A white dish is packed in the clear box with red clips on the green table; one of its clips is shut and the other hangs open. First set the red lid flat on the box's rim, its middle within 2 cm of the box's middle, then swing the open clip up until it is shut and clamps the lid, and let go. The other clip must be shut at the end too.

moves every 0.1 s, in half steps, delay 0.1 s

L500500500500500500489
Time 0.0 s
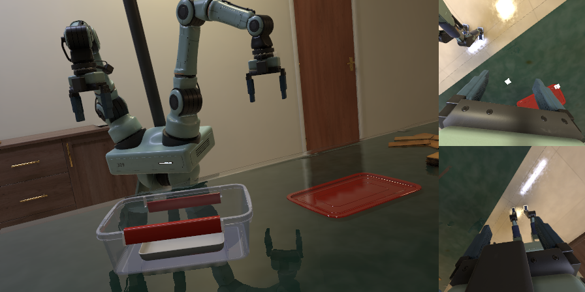C511 R404519514500600500406500535094e385453586 L537525544500600500594500465094e483441590

L503504493500502500500
L509510484500506498485
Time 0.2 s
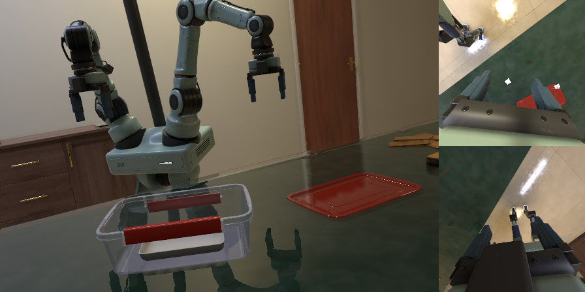C511 R404519514500600500406500535094e385453586 L537525544500600500594500465083e483441590

L519520463497514497500
L529532443495522495490
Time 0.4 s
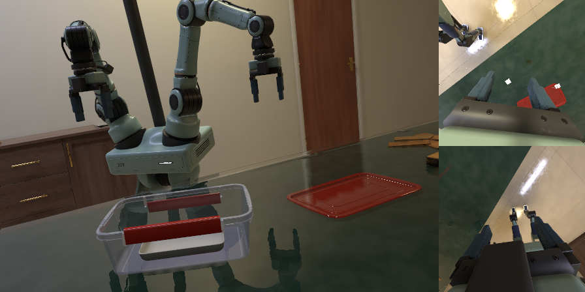C511 R404519514500600500406500535094e385453586 L538526542501600500593499462072e484442588

L540546420495530495500
L551556401492536493489
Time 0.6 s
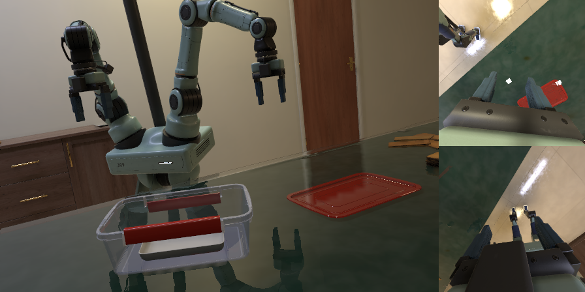C511 R404519514500600500406500535094e385453586 L541529536502600498589497455062e487444584

L556562390492542491500
L559564383492544490489
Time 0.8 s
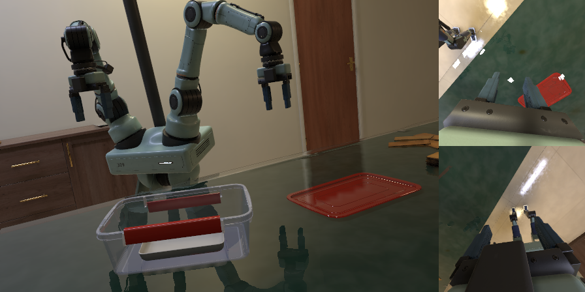C511 R404519514500600500406500535094e385453586 L545534528503600496584495446051e492447577

L559566381492544490500
L559566381490544492495
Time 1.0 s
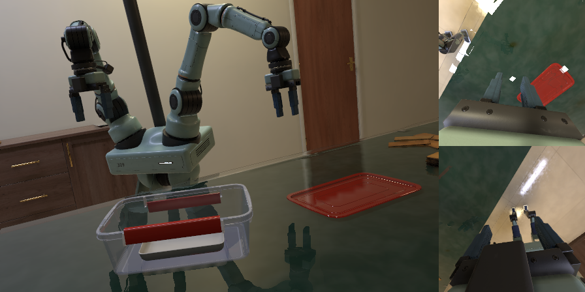C511 R404519514500600500406500535094e385453586 L550539518505600493576492436040e497452570

L557568384490544492500
L554570390490542492496
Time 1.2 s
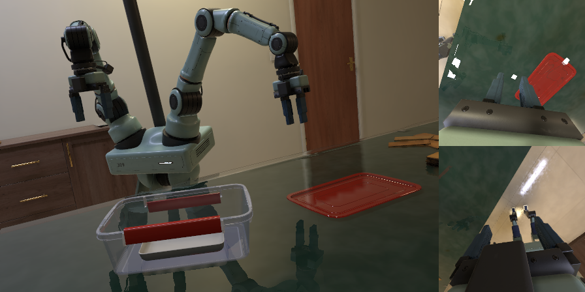C511 R404519514500600500406500535094e385453586 L555545509506599490568489427035e501459563

L548576400492538491500
L543582413492534491496
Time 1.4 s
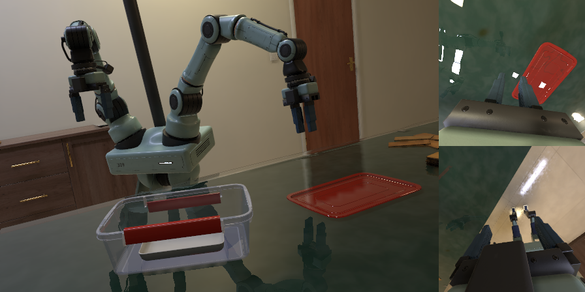C511 R404519514500600500406500535094e385453586 L559550500507599487559486420031e505466557

L538588427494528493500
L530594440494524493500
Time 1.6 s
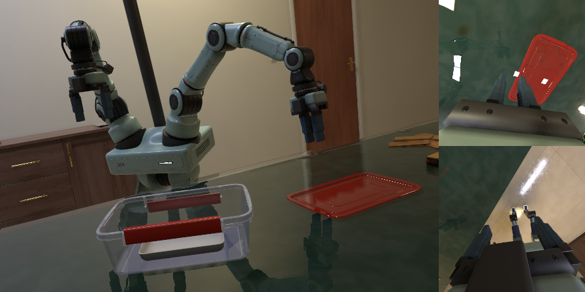C511 R404519514500600500406500535094e385453586 L562557494508599485551483416027e509473553

L526594449495520495500
L520588459495516497500
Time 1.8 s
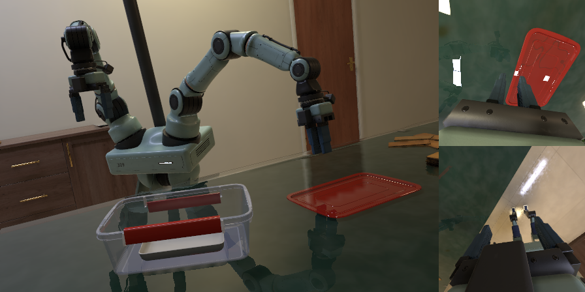C511 R404519514500600500406500535094e385453586 L564565489508598484546482413027e511480550

L516572468495512497500
L511552477497508497500
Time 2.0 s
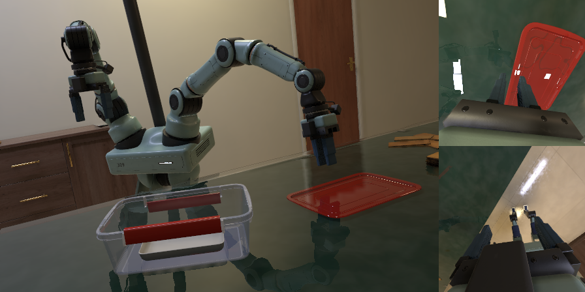C511 R404519514500600500406500535094e385453586 L565572486508598482542481411027e514486547

L507532486
hold
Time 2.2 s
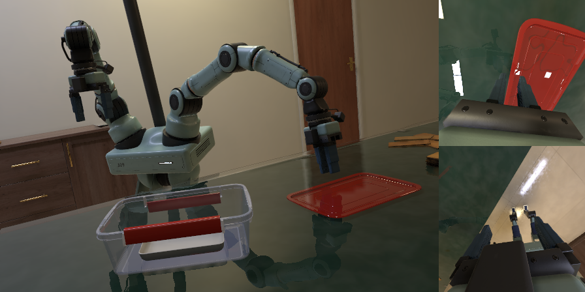C511 R404519514500600500406500535094e385453586 L566575485509598482540480411027e514488546

hold
hold
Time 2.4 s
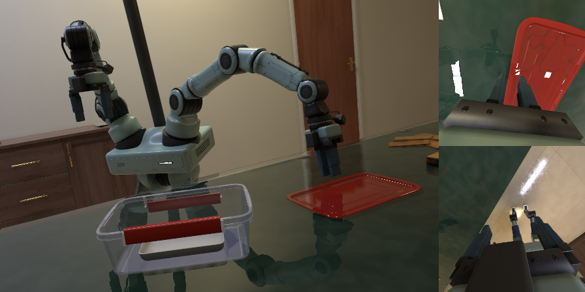C511 R404519514500600500406500535094e385453586 L566576484509598481540479411027e514489546

hold
L500502500
L500504500
L502508498
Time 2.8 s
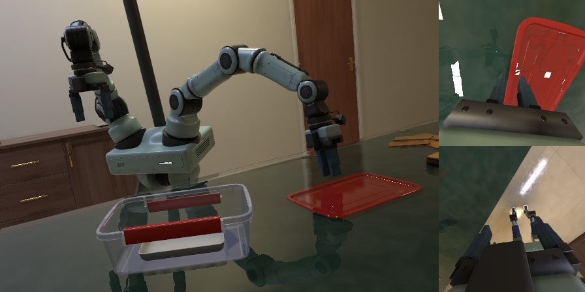C511 R404519514500600500406500535094e385453586 L566576484509598481540479411027e515489546

L502512498
L502514498
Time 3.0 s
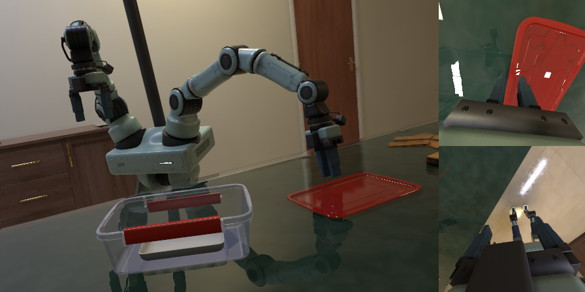C511 R404519514500600500406500535094e385453586 L567577484509598481540479411027e515490546

L502514500
L502512500
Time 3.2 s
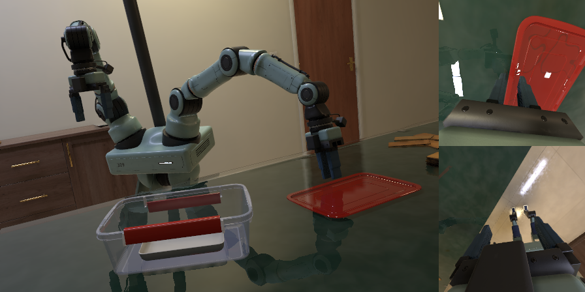C511 R404519514500600500406500535094e385453586 L567578484509598481540479411027e515491546

L502510500
L500510498
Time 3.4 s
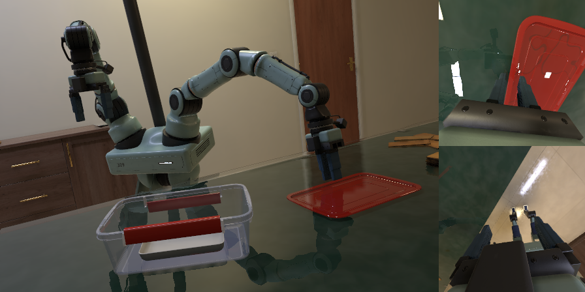C511 R404519514500600500406500535094e385453586 L567579484509598481540479411027e515491546

L500510498
L500510500
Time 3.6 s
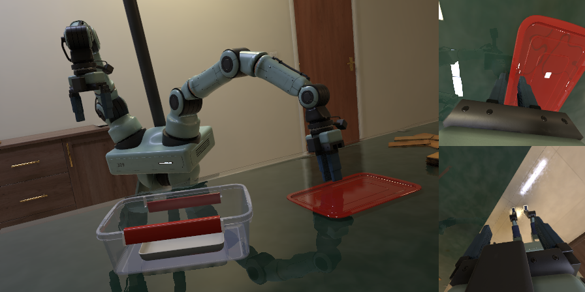C511 R404519514500600500406500535094e385453586 L567580484509598481540479411027e515492545

L500510500
L500510500
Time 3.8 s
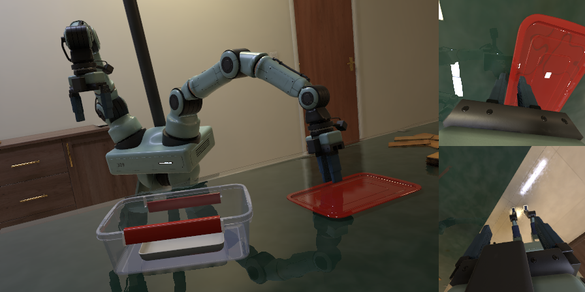C511 R404519514500600500406500535094e385453586 L567581484509598481540479411027e515492545

L500510500
L500500500
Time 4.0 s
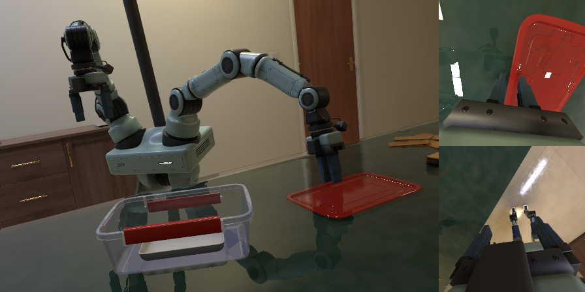C511 R404519514500600500406500535094e385453586 L567581484509598481540479411027e515493545

hold
hold
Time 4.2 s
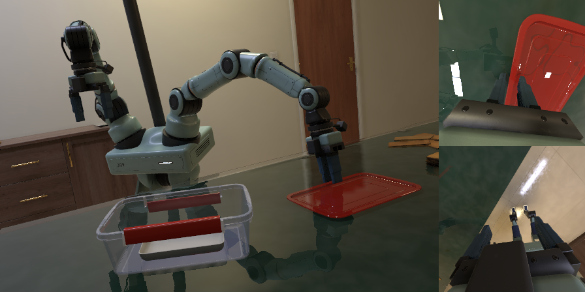C511 R404519514500600500406500535094e385453586 L567581484509598481540479411027e515493545

hold
hold
hold
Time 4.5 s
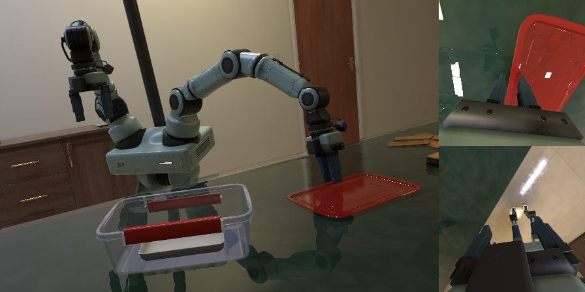C511 R404519514500600500406500535094e385453586 L567581484509598481540479411027e515492545

hold
L500502500500500500473
hold
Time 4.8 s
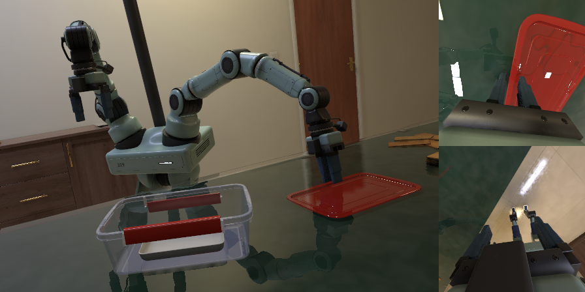C511 R404519514500600500406500535094e385453586 L567581484509598481540479411013e515492545

hold
hold
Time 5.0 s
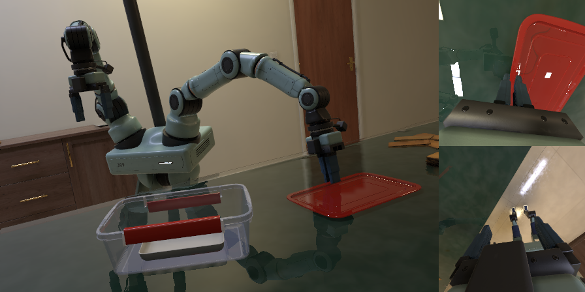C511 R404519514500600500406500535094e385453586 L567581484509598481540479411012e515492545

L500500500
L500488500
L500472500
L500444500
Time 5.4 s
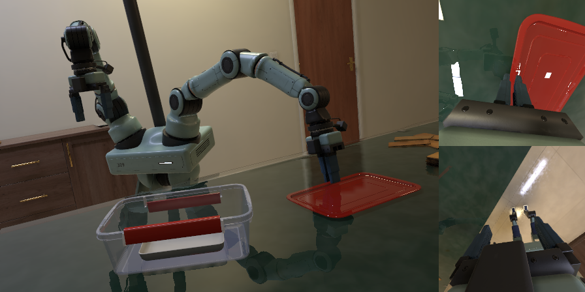C511 R404519514500600500406500535094e385453586 L567580484509598482540480411012e515492545

L500424500
L500414500
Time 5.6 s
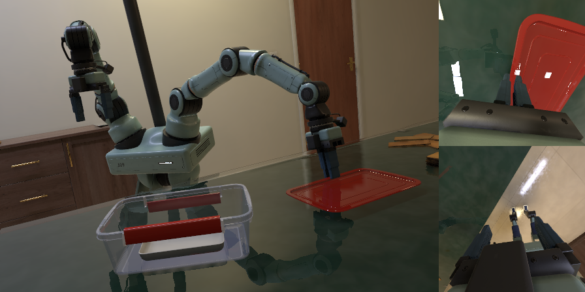C511 R404519514500600500406500535094e385453586 L567574484509598481540479411012e514489546

L500420500
L500444500
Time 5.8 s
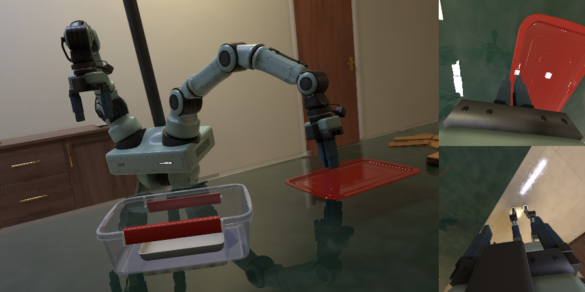C511 R404519514500600500406500535094e385453586 L567567484509598481540479411012e514486547

hold
L500492500
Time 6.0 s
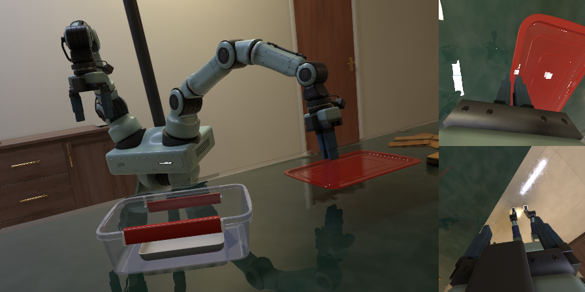C511 R404519514500600500406500535094e385453586 L567564484509598482540480411012e513484548

hold
hold
L500500500498500500500
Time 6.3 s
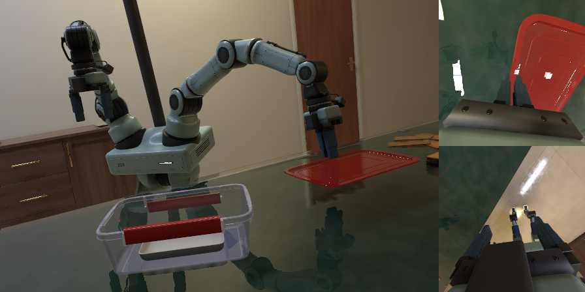C511 R404519514500600500406500535094e385453586 L567564484509598482540480411012e513484548

hold
hold
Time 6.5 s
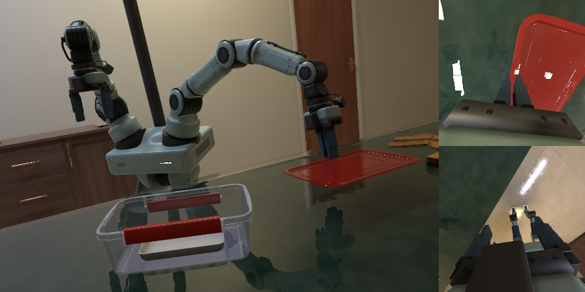C511 R404519514500600500406500535094e385453586 L567564484509598481540479411012e513484548

hold
L495488497500502500500
L489476494
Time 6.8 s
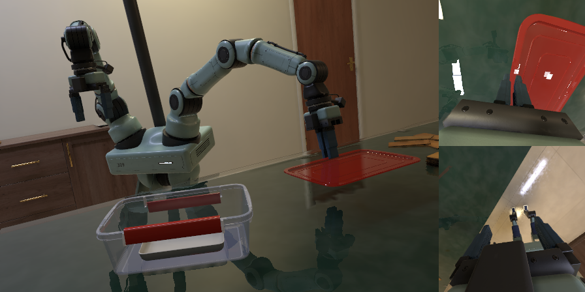C511 R404519514500600500406500535094e385453586 L567564484509598481540479411012e513484548

L473456487500504500500
L457442481500506500500
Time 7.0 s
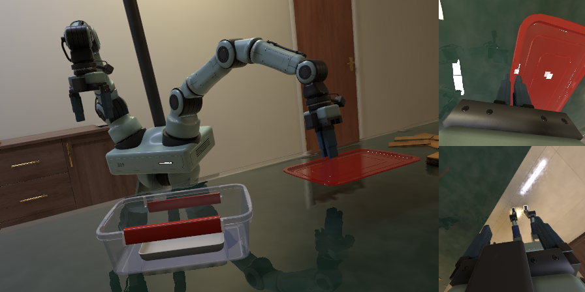C511 R404519514500600500406500535094e385453586 L566561483508598481540479411012e512482548

L435436473502508500500
L415438465502512502500
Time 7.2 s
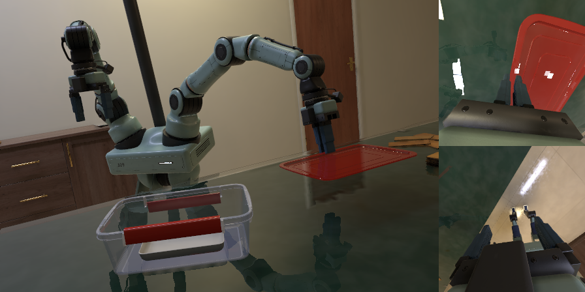C511 R404519514500600500406500535094e385453586 L562557482508598481538479410012e510479548

L395452457502514502500
L383466451502516502500
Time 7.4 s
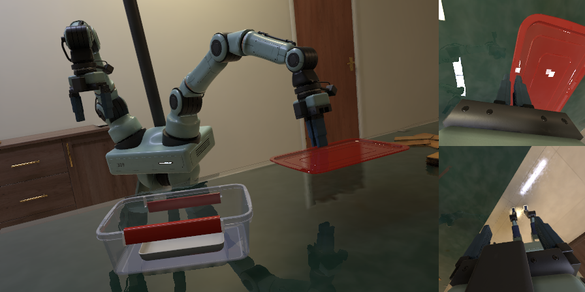C511 R404519514500600500406500535094e385453586 L555552479508598482535480409012e506476548

L377480449502516502500
L372488447502516502500
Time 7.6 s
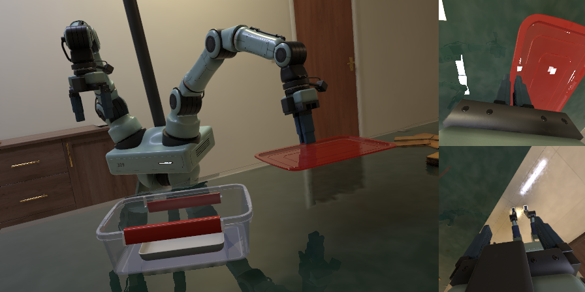C511 R404519514500600500406500535094e385453586 L546549475506598482531481407012e502474547

L372494445502516502500
L370498446502516500500
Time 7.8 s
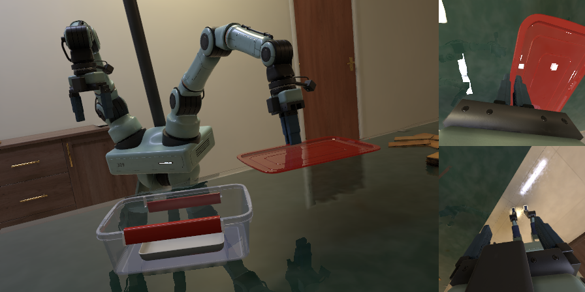C511 R404519514500600500406500535094e385453586 L535548471505598483527482405012e499472546

L370500446502516500500
L370502446502518502500
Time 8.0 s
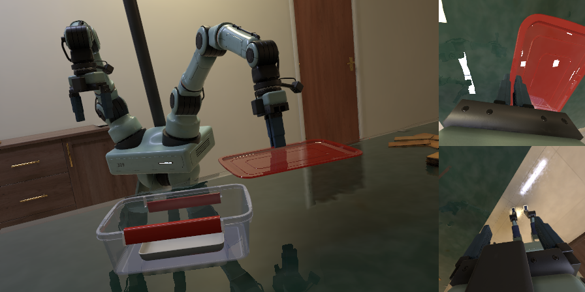C511 R404519514500600500406500535094e385453586 L525548467505598483523482404012e495472544

L370502448502518502500
L372502445502518502500
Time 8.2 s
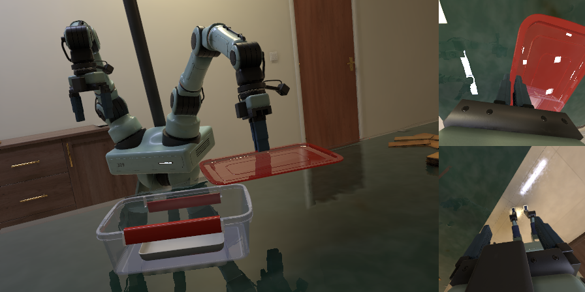C511 R404519514500600500406500535094e385453586 L514548462504599484518483403012e491473541

L374504447502516500500
L379504448500516500500
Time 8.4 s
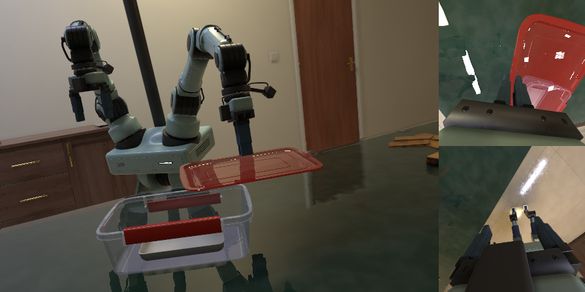C511 R404519514500600500406500535094e385453586 L504549458502599484513484402012e487475538

L384508453500514500500
L390508456500514502500
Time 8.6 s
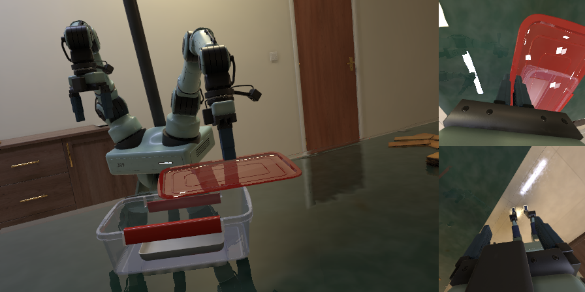C511 R404519514500600500406500535094e385453586 L494549454502599485509485402012e483478535

L406510461500512502500
L422510468500510502500
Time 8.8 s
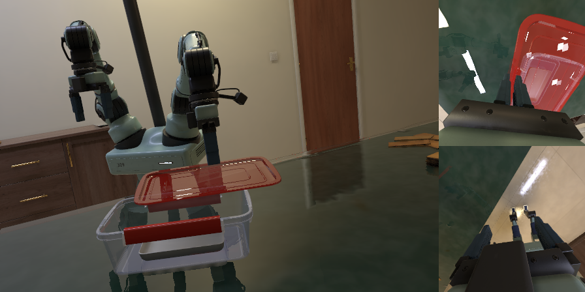C511 R404519514500600500406500535094e385453586 L485550450501599485505485401012e479481532

L442510476500508500500
L460508484
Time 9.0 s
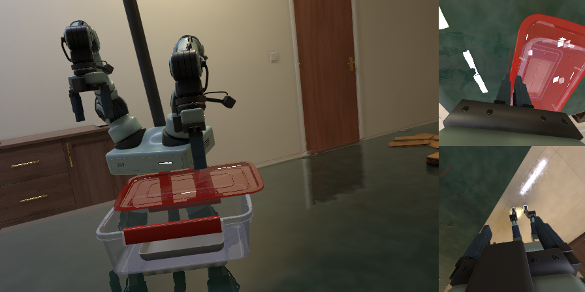C511 R404519514500600500406500535094e385453586 L479551448500599485503485401012e476484530

L478504490
hold
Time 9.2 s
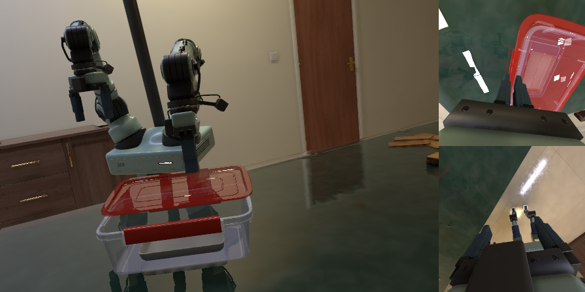C511 R404519514500600500406500535094e385453586 L476551447500599485501485401012e475485530

hold
hold
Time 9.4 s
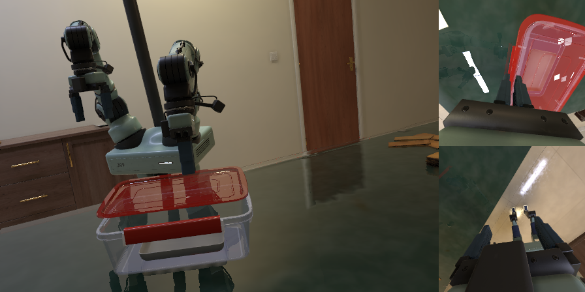C511 R404519514500600500406500535094e385453586 L475552446500599485501485401012e475486529

L501506494
L502512489
L503518487
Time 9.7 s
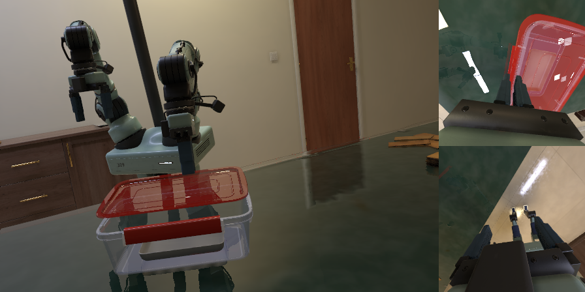C511 R404519514500600500406500535094e385453586 L475552446500599485501485401012e475487529

L503520487
L503516487
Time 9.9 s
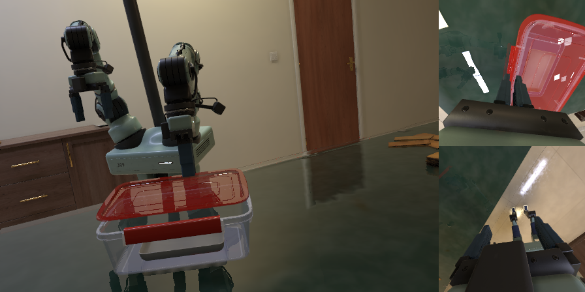C511 R404519514500600500406500535094e385453586 L475553445500599485501485401012e474489528

L501512485
L501508485500500500500
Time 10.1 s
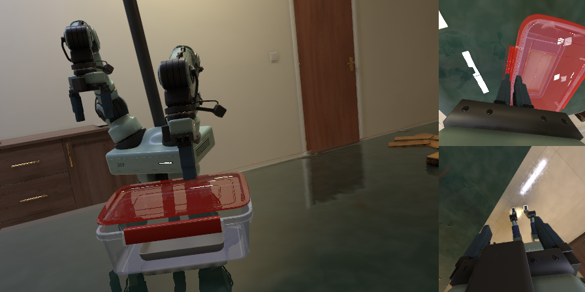C511 R404519514500600500406500535094e385453586 L476555444500599485501485401012e474492527

L499506486
L499506488
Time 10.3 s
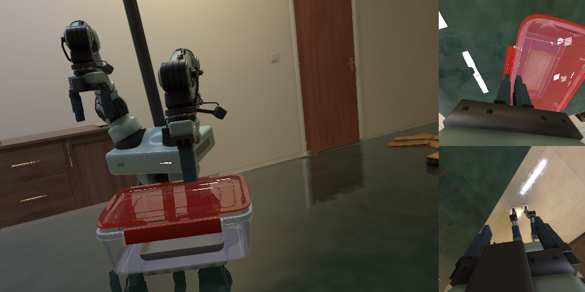C511 R404519514500600500406500535094e385453586 L476555443500599486501486401012e473495526

L498508492
L497508495
